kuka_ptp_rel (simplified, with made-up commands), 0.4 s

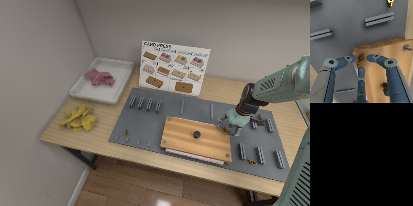R joints 6 31 109 1 34 -144, 458 -48 100, 0 0 -100, -73 68 0, 33, tips 0 -24 147, 21 13 146, -21 12 147. Torso joints 293. Base. Camera 44 228 738, 60 14 -79, 23 -97 0

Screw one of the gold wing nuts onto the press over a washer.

PTP_REL {A1 -0.07, A2 1.77, A3 0.09, A4 0.01, A5 -1.87, A6 -0.45}
GRIP(32.9)
